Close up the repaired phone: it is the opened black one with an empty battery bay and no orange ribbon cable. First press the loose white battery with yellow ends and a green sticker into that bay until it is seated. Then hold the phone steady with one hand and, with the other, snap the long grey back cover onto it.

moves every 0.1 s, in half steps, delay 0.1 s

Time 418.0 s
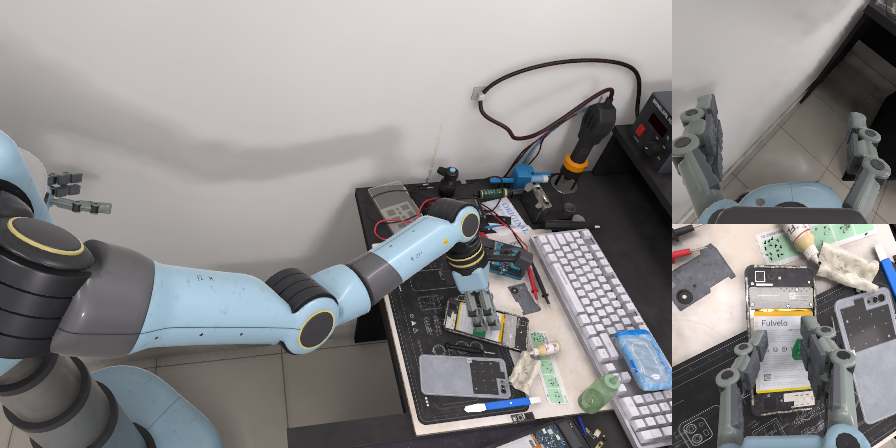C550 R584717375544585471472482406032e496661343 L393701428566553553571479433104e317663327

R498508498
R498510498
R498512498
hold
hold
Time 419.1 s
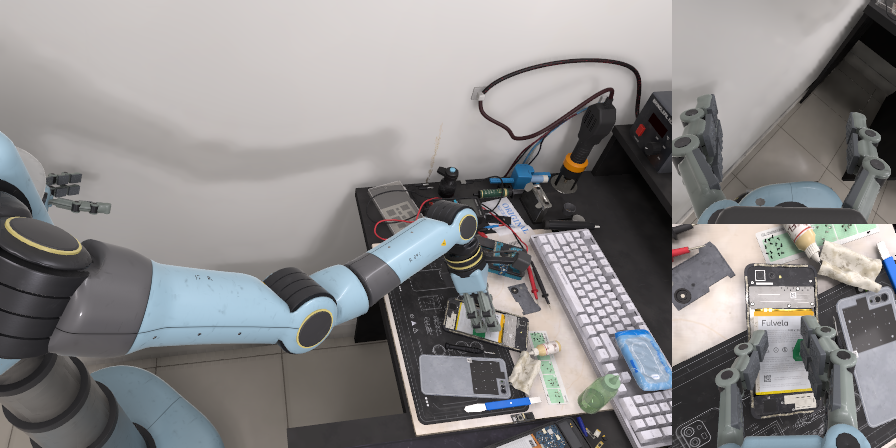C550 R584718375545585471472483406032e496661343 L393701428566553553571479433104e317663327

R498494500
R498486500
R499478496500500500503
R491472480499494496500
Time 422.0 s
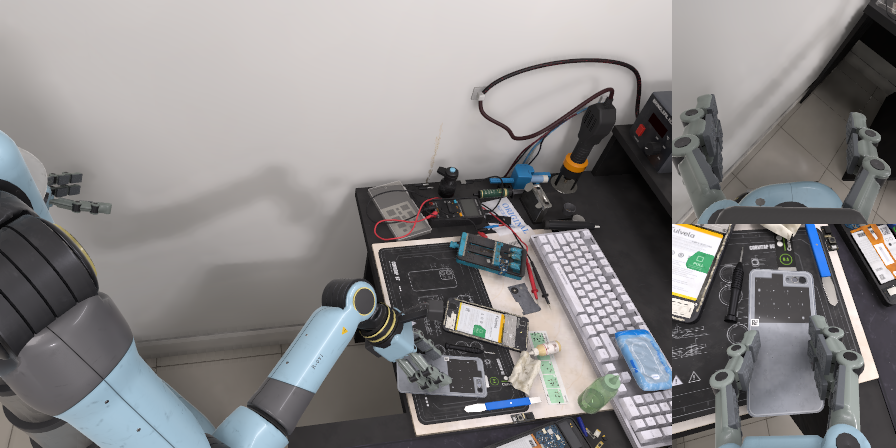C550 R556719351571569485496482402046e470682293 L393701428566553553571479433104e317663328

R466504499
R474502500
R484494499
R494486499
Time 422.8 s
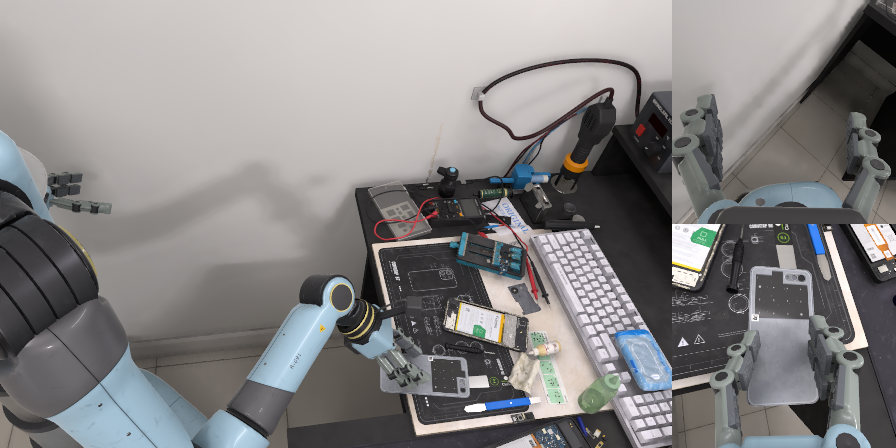C550 R548717351570570484496482402046e465683292 L393701428566553553571479433104e317663327

R531458523501508506495
R556468543502514512500
R574488558501518516492
R583496566503520519500
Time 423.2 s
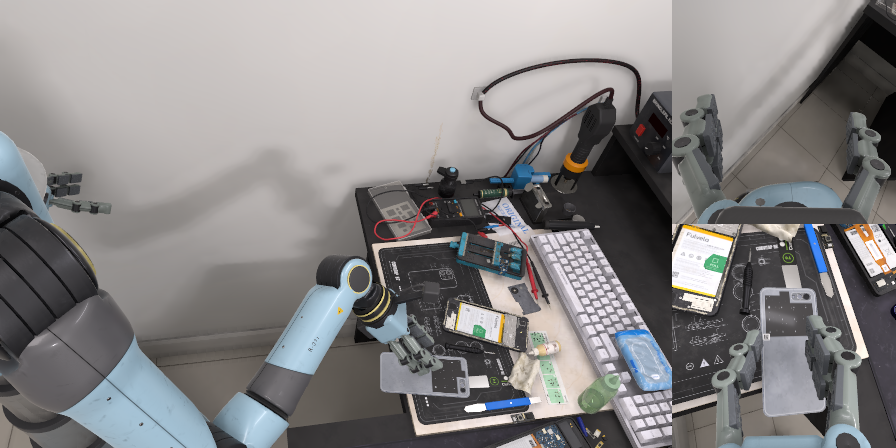C550 R552712354567572482493482402041e473682300 L393701428566553553571479433104e317663327

R583496566503522519497
R575496561503520517500
R566496555504516513500
R554500541503512509500
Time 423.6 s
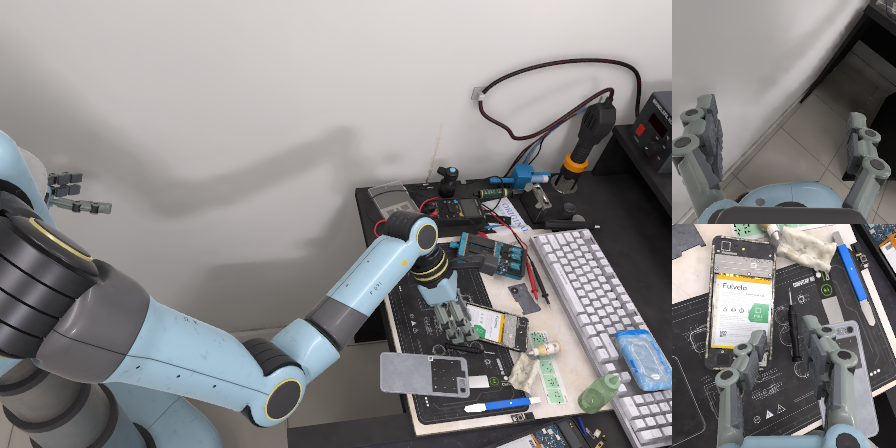C550 R572711369551582473478482404034e487674327 L393701428566553553571479433104e318663327

R544506531503510507500
R530516517501506504500
R521520507
R514522500
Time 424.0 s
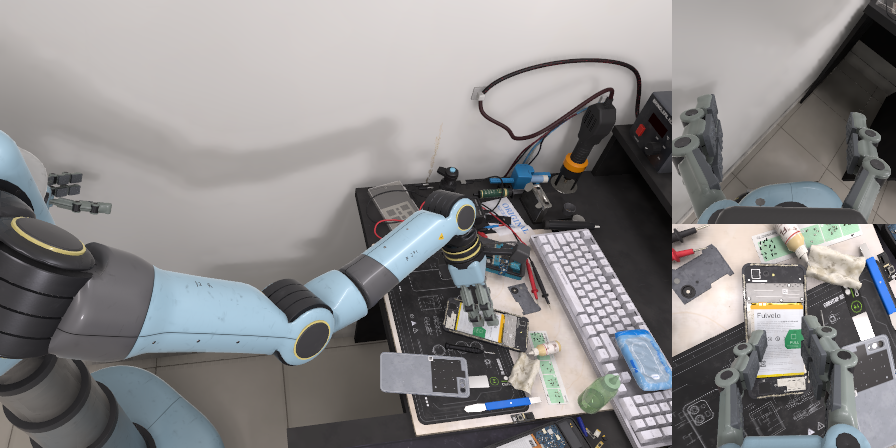C550 R581712375544585471472482406034e495663341 L393701428566553553571479433104e317663327

R511518498
R505512497
hold
hold
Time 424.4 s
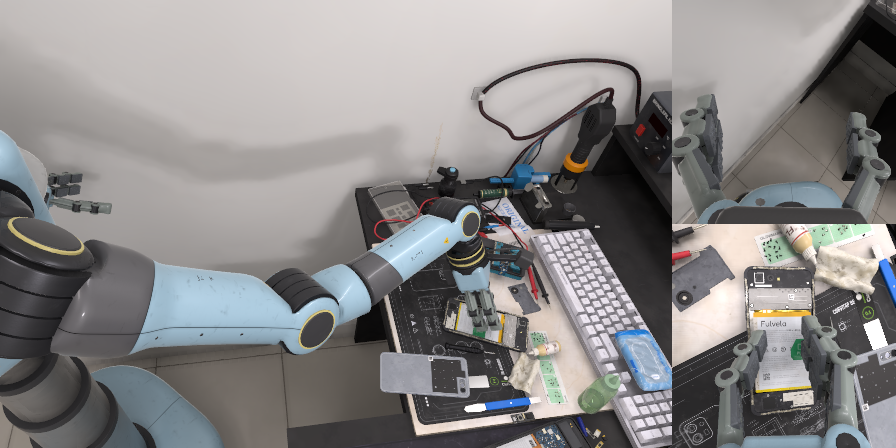C550 R584716375544585471472482406034e496661343 L393701428566553553571479433104e317663327

hold
R500504500
R500510500
R500510500
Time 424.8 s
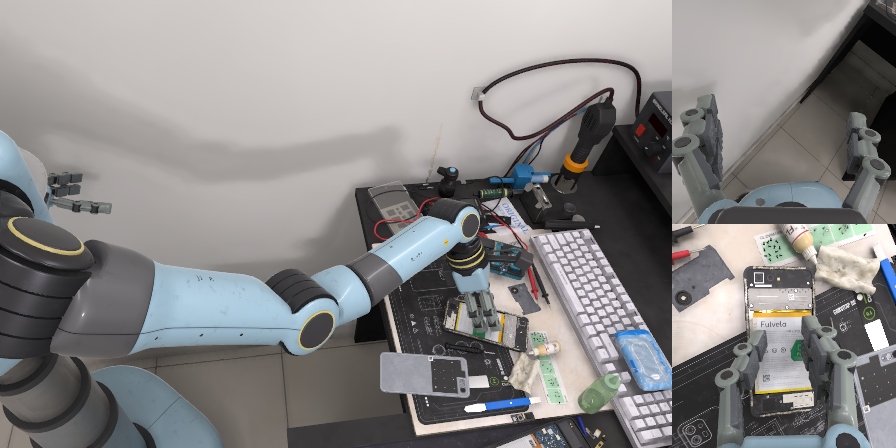C550 R584717375544585471472482406034e496661343 L393701428566553553571479433104e317663327

R498508500
R498512498
R496514497500500502500
R496518497500500502497
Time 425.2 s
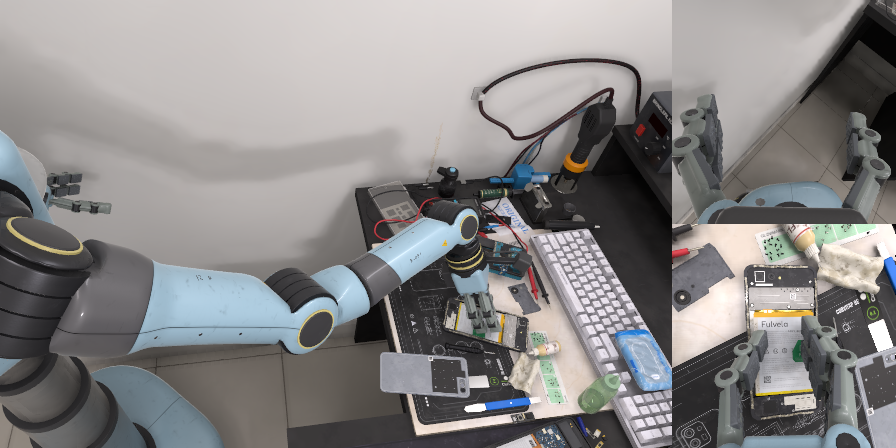C550 R584718375545585471472483406033e496661343 L393701428566553553571479433104e317663327

R497520495
hold
R497522495
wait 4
R497518495
R498514498
R498510498
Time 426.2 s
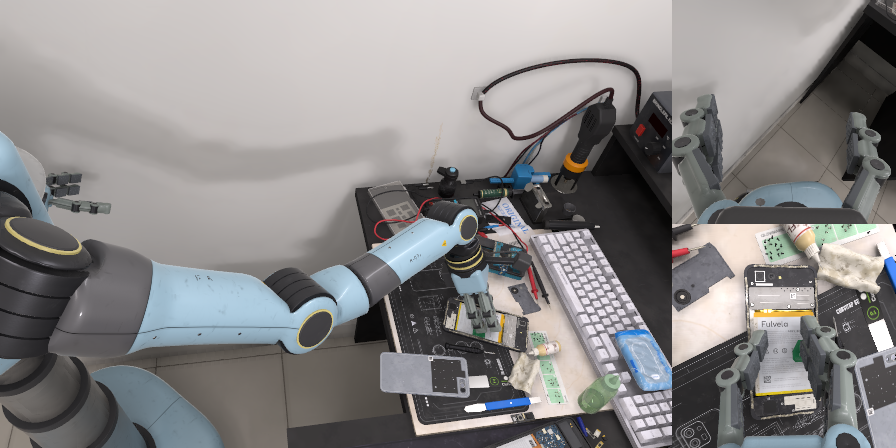C550 R584718375545585471472483406032e496661343 L393701428566553553571479433104e317663328

R498508498
R498504500
R500500500
R500494500
R500488498
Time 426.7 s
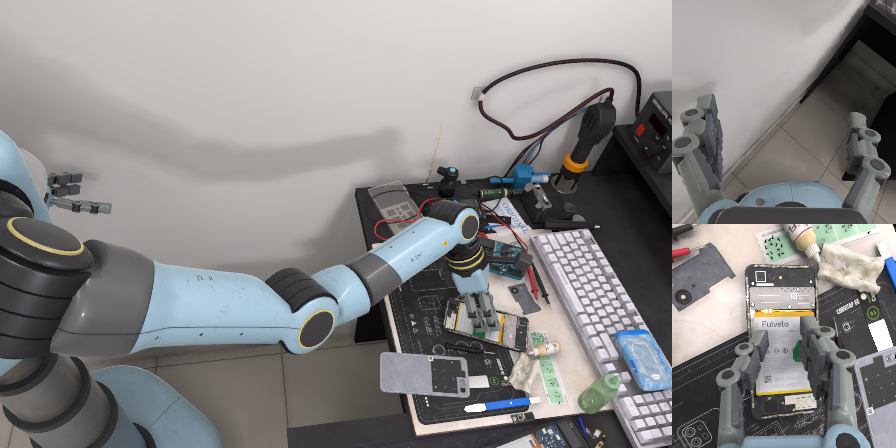C550 R584718375544585471472483406031e496661343 L393701428566553553571479433104e317663327

hold
hold
hold
R500504500
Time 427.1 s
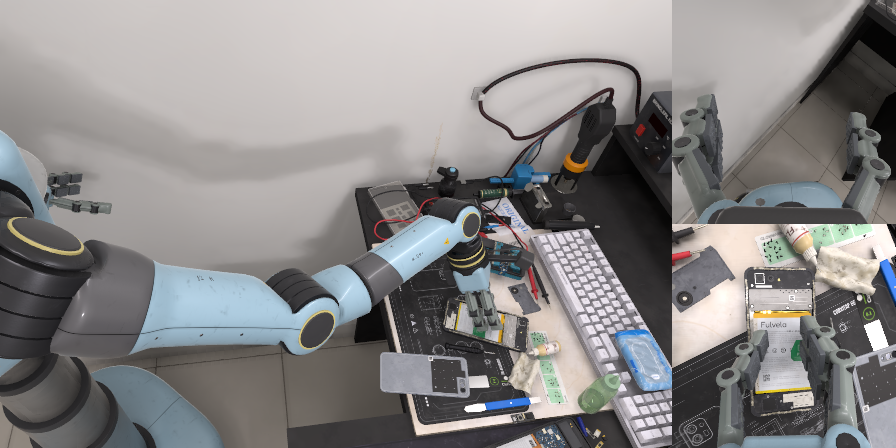C550 R584716375544585471472483406031e496661343 L393701428566553553571479433104e317663327

R498508500
R498508500
R500506500
hold
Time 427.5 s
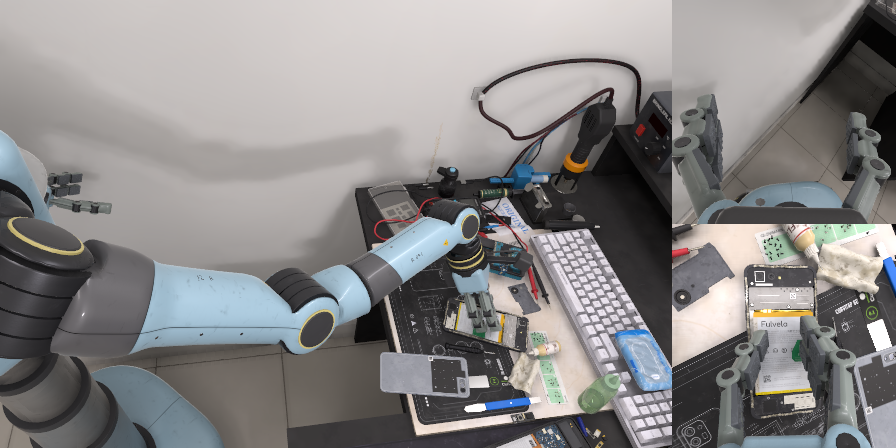C550 R584717375544585471472483406031e496661343 L393701428566553553571479433104e317663327

hold
R500502500500498500500
hold
R498502500500498500500
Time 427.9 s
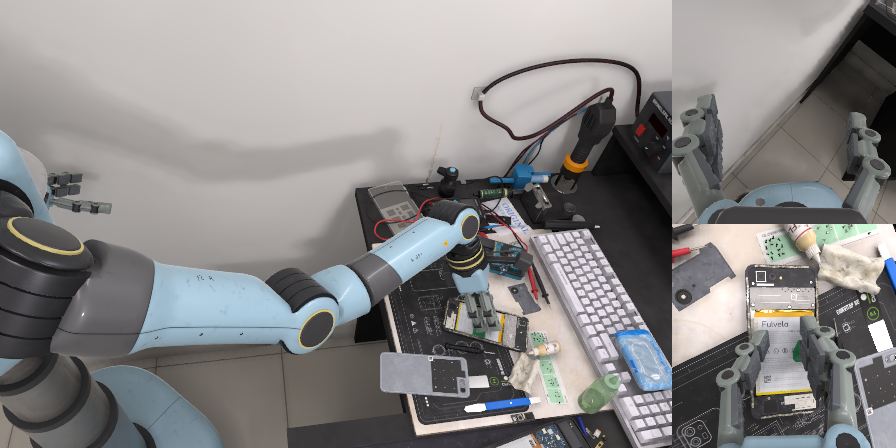C550 R584718375544585472473483405031e496661343 L393701428566553553571479433104e317663327

R498502502500496500500
hold
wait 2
R498508498
R498512498
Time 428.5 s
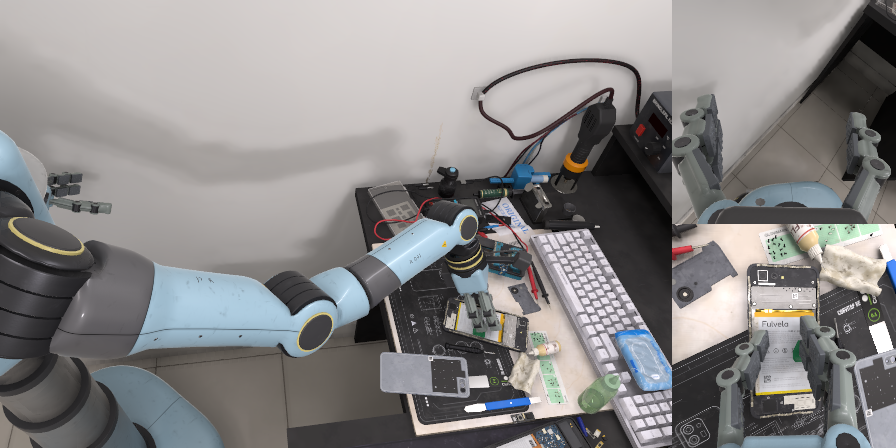C550 R584718375545585473474483405031e496662342 L393701428566553553571479433104e317663327

R496516497
R496520497
R497524495
R497528495
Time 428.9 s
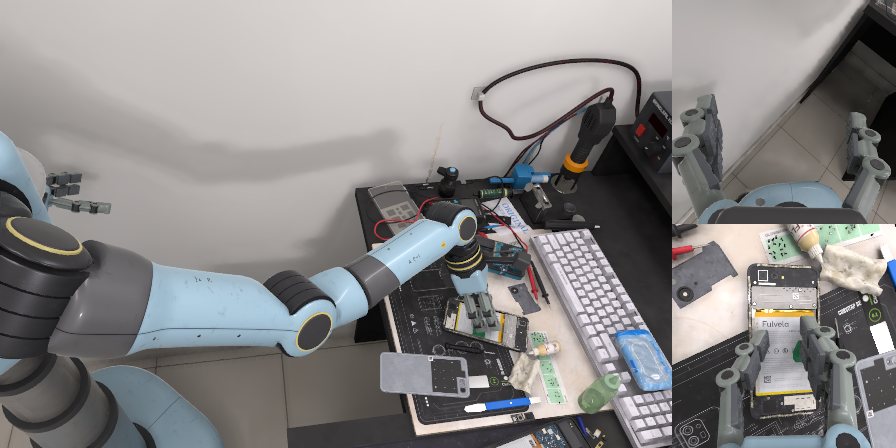C550 R584718376546585473474483405031e496661343 L393701428566553553571479433104e317663328

hold
hold
R496524497
R496520497
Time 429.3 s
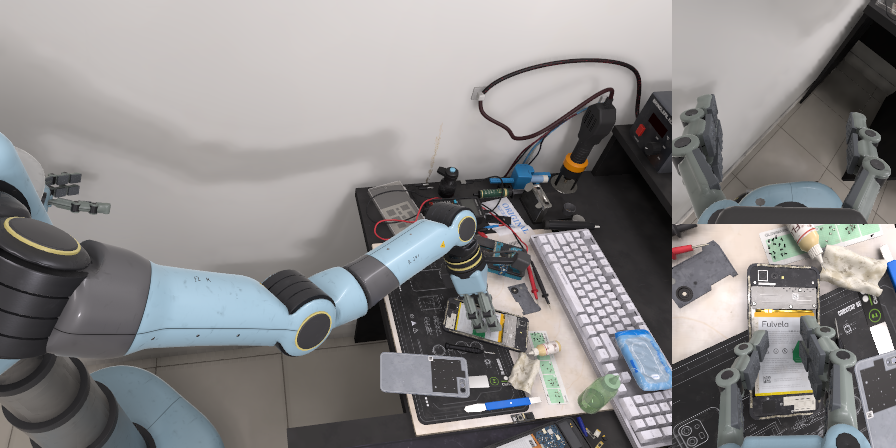C550 R584718375546584473474483405031e496661343 L393701428566553553571479433104e317663328

R496518497
R498514498
R498510498
R498508498
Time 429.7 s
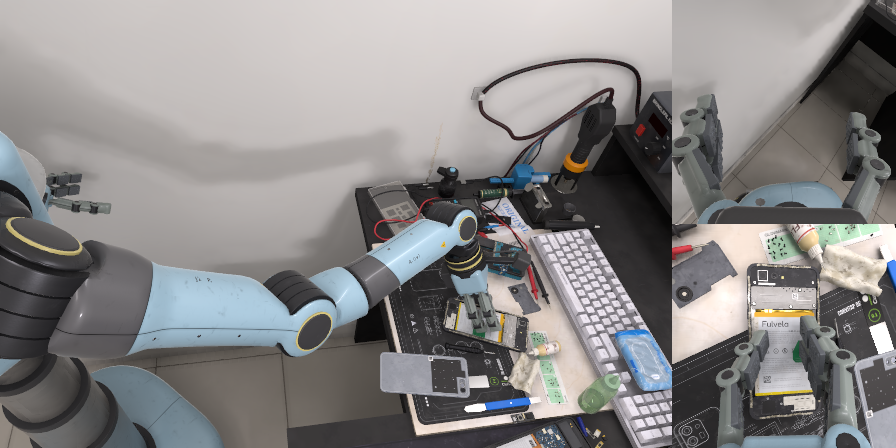C550 R584718375546585472474483405031e496662343 L393701428566553553571479433104e317663327

hold
hold
R498506500
R500502500
R500500500
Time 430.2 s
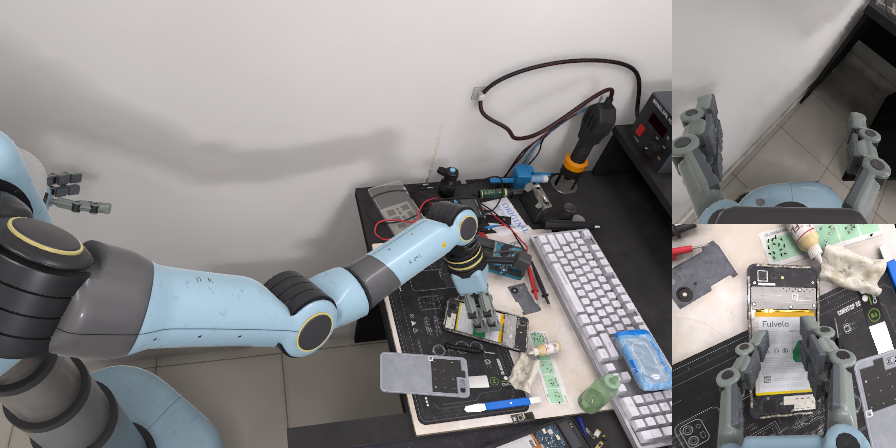C550 R584718375545585473474483405031e496662342 L393701428566553553571479433104e317663327

R500498500
R500492500
R500488500
hold
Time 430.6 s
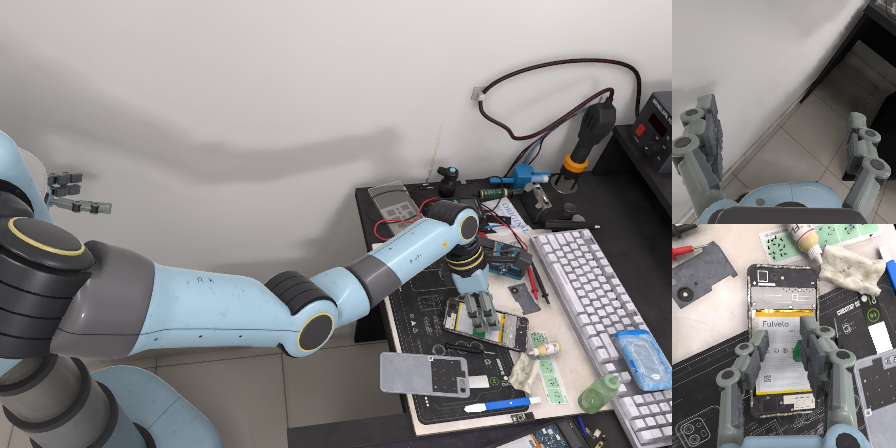C550 R584717376545585473474483405031e496662342 L393701428566553553571479433104e317663327

hold
hold
R496476501497500491509
R489456502497498483527
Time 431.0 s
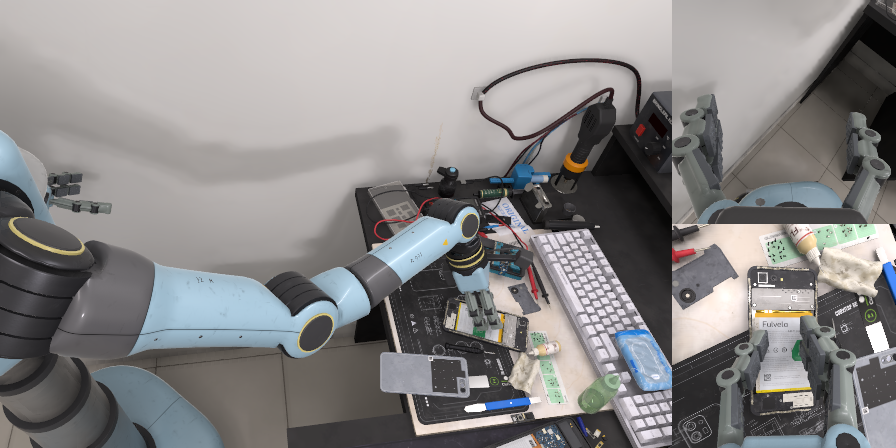C550 R584716375545585472474483405031e496662342 L393701428566553553571479433104e317663327

R481464503495496471500
R477484504492496462540
R475496506492496460540
R479494507492496460540
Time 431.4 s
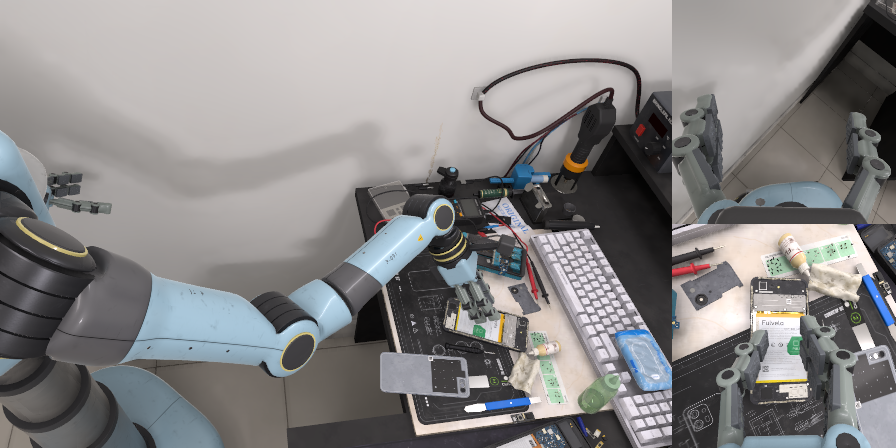C550 R582710376558576471474484405031e488670338 L393701428566553553571479433104e317663327

R485500504493496467540
R493508503494496475530
R504518499496498485500
R513522496499500492500
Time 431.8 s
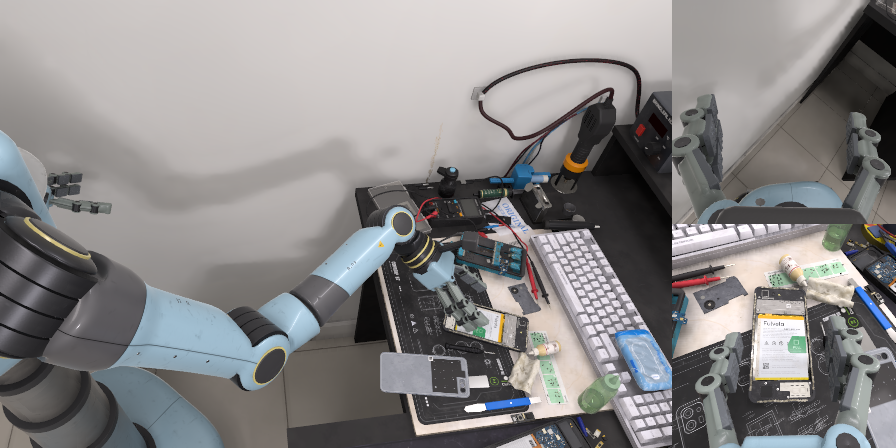C550 R578710377577555469472486405082e479677337 L393701428566553553571479433104e318663327

R511516496
hold
hold
hold
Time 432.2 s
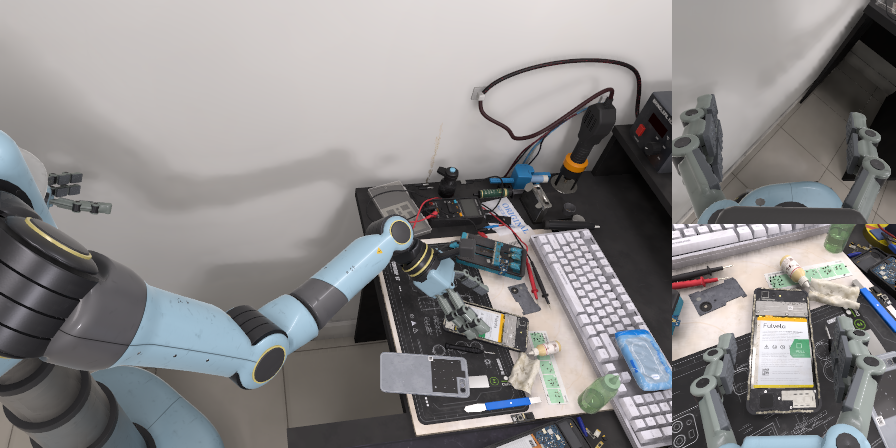C550 R580713377579552469472486405084e479676337 L393701428566553553571479433104e317663327

R502510500500498500497
R502520500
R500522500
R498518502
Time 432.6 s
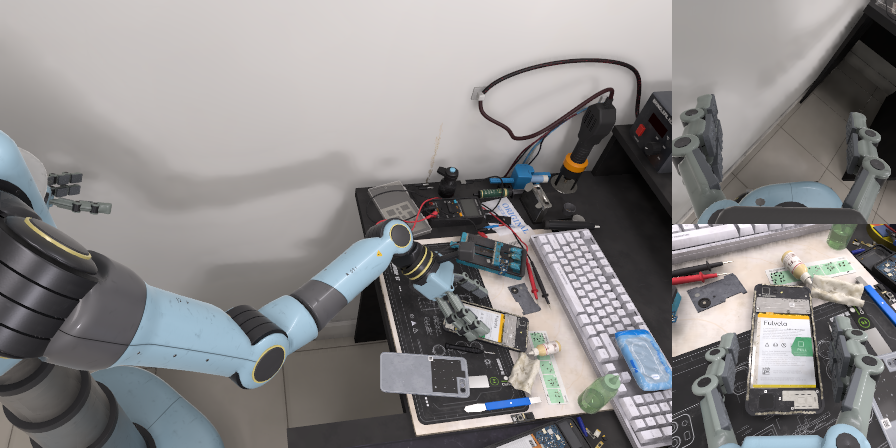C550 R580716377579552469472486405081e479676337 L393701428566553553571479433104e317663327

R500514502
R500512500
R500506500
hold
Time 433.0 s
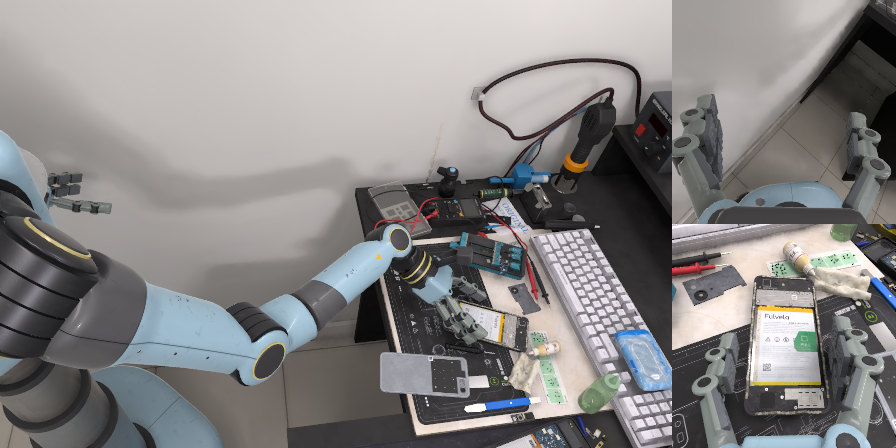C550 R580719377579552469472486405081e479676338 L393701428566553553571479433104e317663327

hold
R500500500500500502477
hold
hold
hold
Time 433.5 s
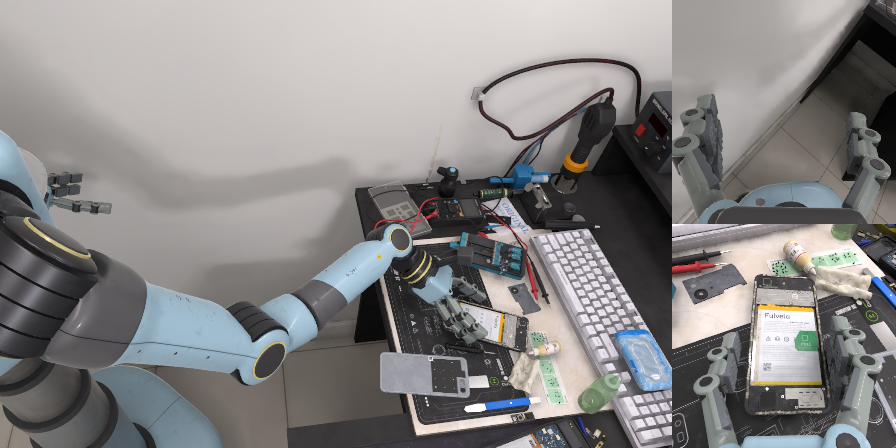C550 R580719377579553469472486405074e479676338 L393701428566553553571479433104e317663327

hold
hold
hold
hold
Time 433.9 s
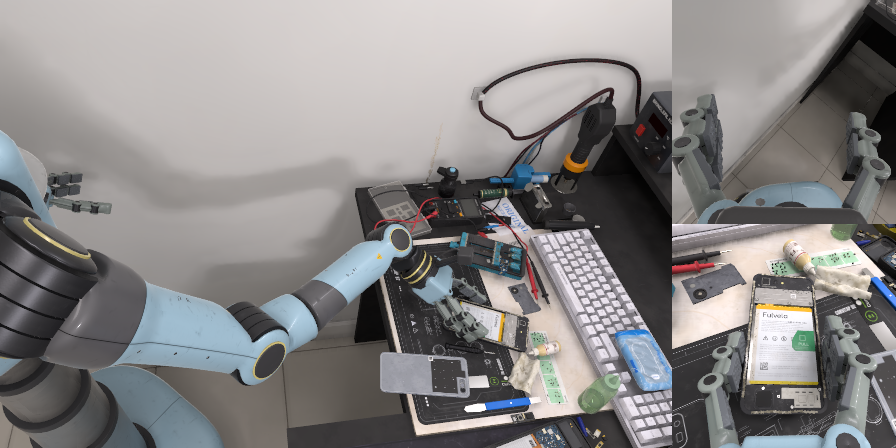C550 R580719377579553469472486405070e479676338 L393701428566553553571479433104e317663327

R500492500
R500476500
R500462500
R500460500
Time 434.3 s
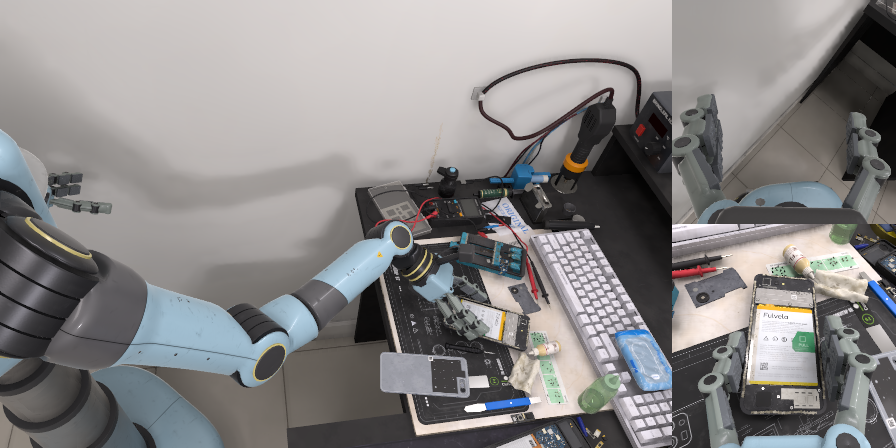C550 R580716377579553469473486405070e479676338 L393701428566553553571479433104e317663327

R500470500
R500484500
hold
hold
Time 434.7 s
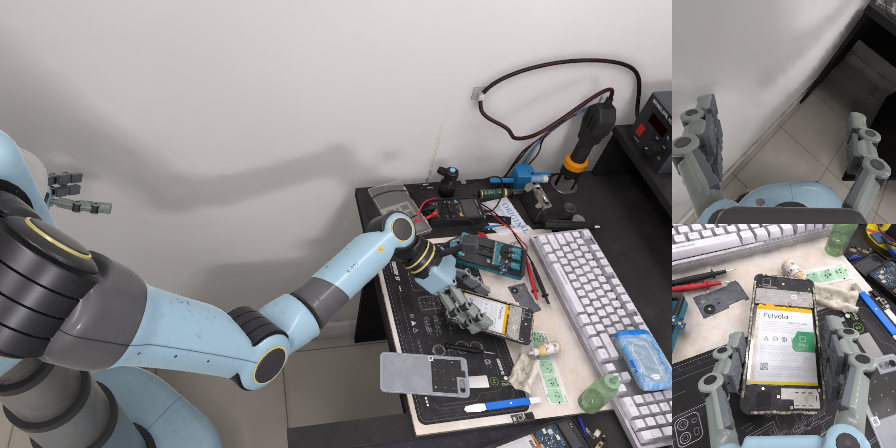C550 R580711377579553469473486405070e479676337 L393701428566553553571479433104e317663327

hold
R488488510500490486500 L525522494496518501492
R475476520500480472500 L553542486491540503500
R455464527502472464500 L566550480488554500500
R447456530502468462500 L568546470485560496500
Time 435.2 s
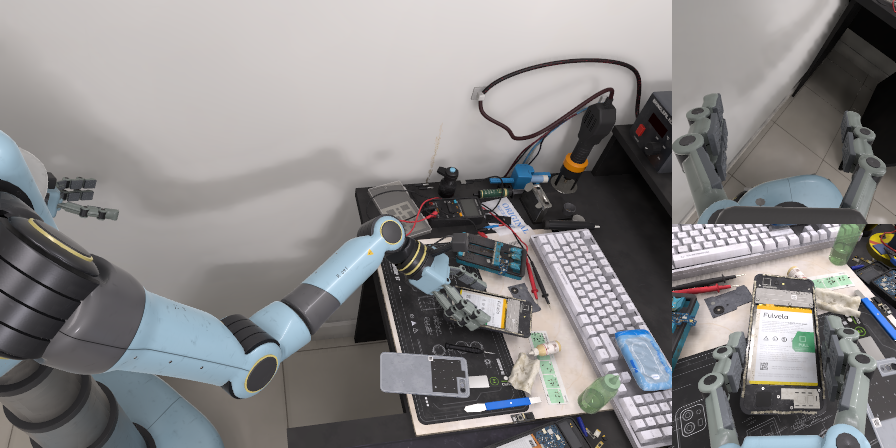C550 R578709379586545475478488403070e475680334 L399705427572555542562478425096e316669334

R441458527504464462500 L567532460484560487500
R439462527505460466500 L564516454483558477500
R435466528507456471500 L558502451485554465500
R431470529506452475500 L550492451485546457500
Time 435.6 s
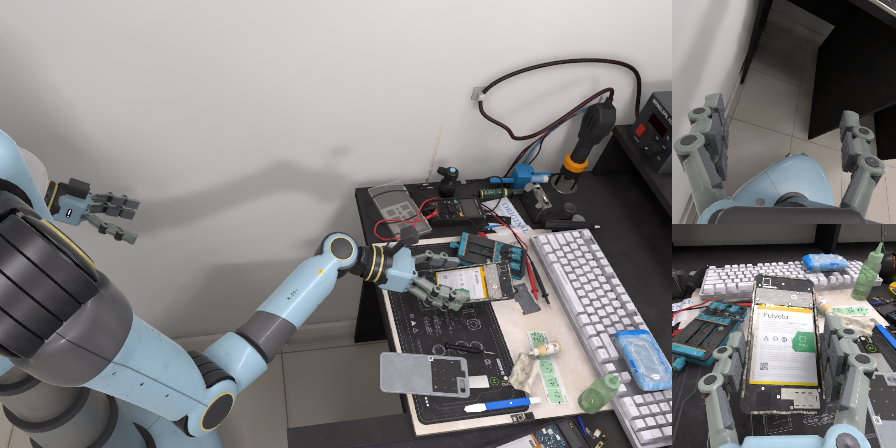C550 R567701385597524496498493400070e460687322 L412712420585553508529467410096e317680353

R431474527507450479500 L541482456482536449500
R433476526507450483500 L535476461481530442500
R431480527506448487500 L527472468481522440500
R427482527504448488500 L524468477483516439500
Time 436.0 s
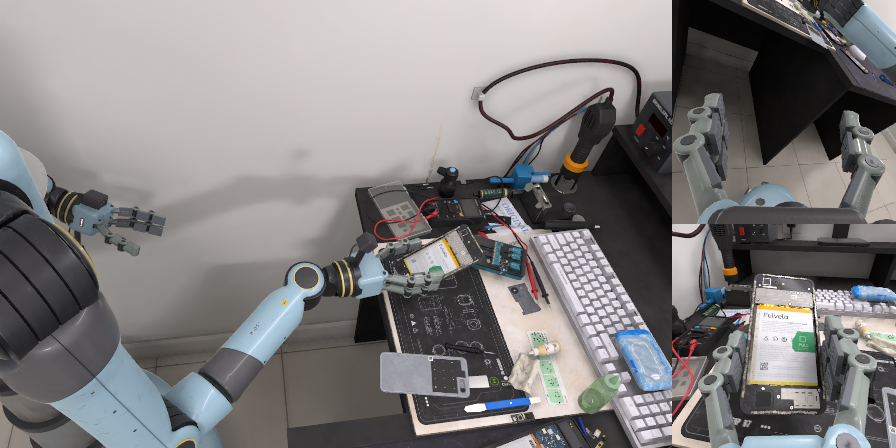C550 R551695391593505535535495407070e450689307 L423709409595516473483454413096e322685362

R425484525503446492500 L519466485486514437500
R425484525501446494500 L518466491488512437500
R425484525501446494500 L517466495489510440500
R424486522499446496500 L516468499491510442500
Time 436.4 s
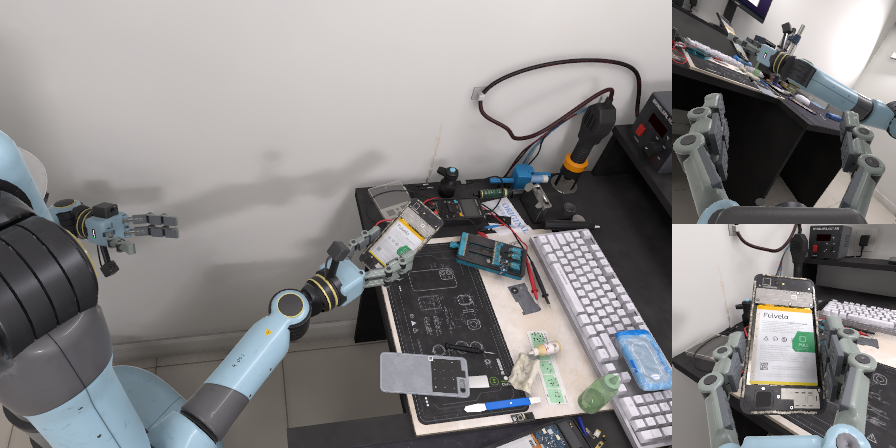C550 R535691397573499568568494427070e448687292 L428703406588469464453460421096e333688368

R420490518496446499500 L512470500494506450500
R418488517496446499500 L508476501496504461500
R416484517496444501500 L504486501497502479500
R418484517496444501500
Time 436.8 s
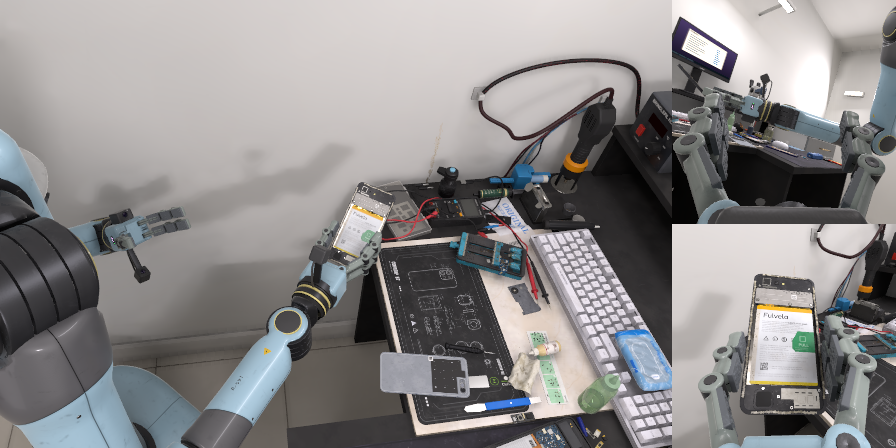C550 R518689401542500591590491458070e452683282 L430696405568437463438477425096e347690375

R417486511493446503500
R416488505491448503500
R412486504491446503500
R408482504491446503500
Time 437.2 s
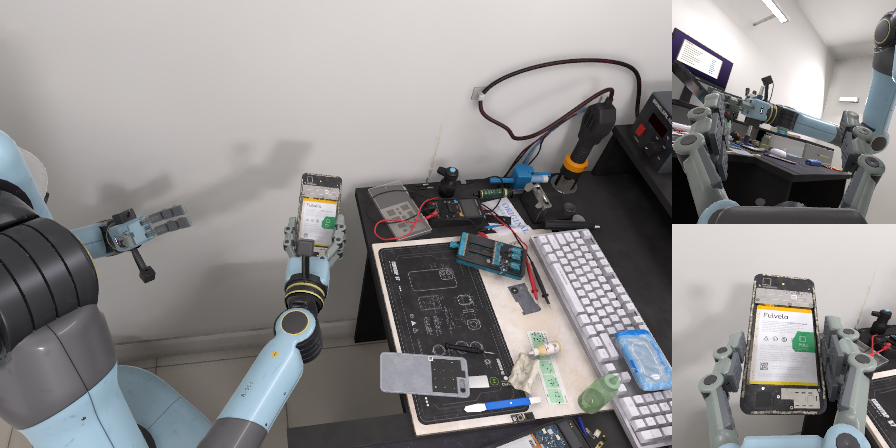C550 R500687404505505600600491496070e459679277 L430696406566435463437478426096e348690376

R409482500489446502500
R408484493488448500500
R404482493486448496500
R400482492485450492500
